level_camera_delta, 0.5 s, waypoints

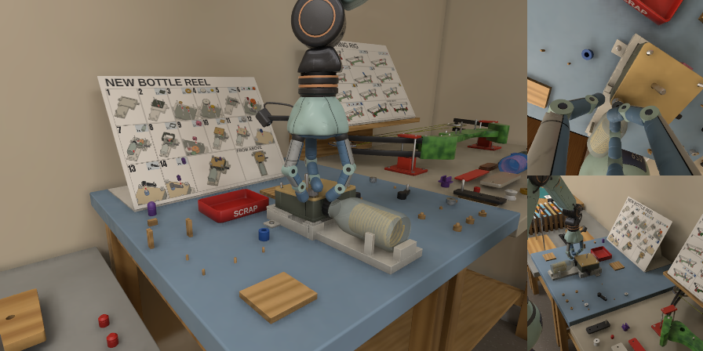R 82 165 516, 0 100 -1, 81 0 58, 21, tips 0 -25 146, -5 -1 133, -21 12 147. Base. Camera 243, 0 26 97, 100 1 0

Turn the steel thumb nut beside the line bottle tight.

R498490502500500500502t500500500i514505509m500500500 B500501500
